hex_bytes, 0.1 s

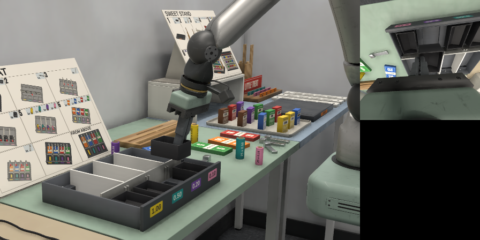R 7 302 1113, -22 97 12, -53 -1 -85, 2. Base. Camera 415, 0 22 97, 100 -2 0

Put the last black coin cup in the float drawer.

84482D8408118077EDFFF800800800
